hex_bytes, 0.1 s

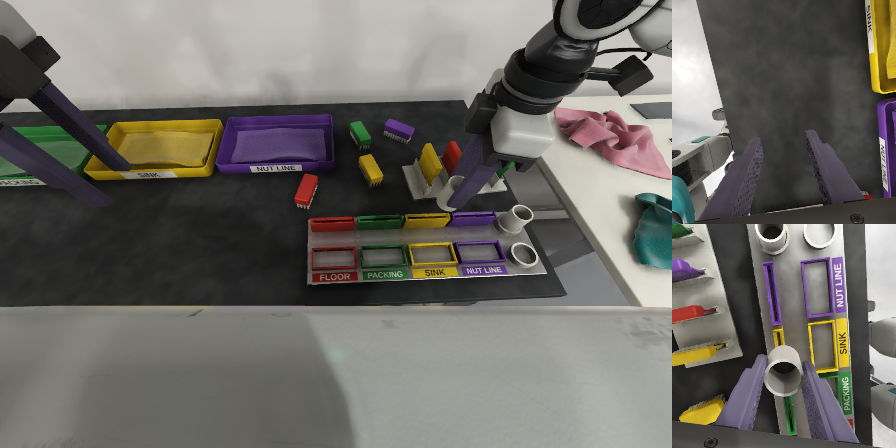R 209 322 254, -1 100 0, -23 0 -97, 39. L -311 243 210, 0 100 0, -1 0 100, 50. Base. Head 0 60. Camera 465, 0 87 50, 100 0 0

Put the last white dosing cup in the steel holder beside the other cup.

8FC82F80A7FB8067A9BE08008008008008008009C8800800800800800
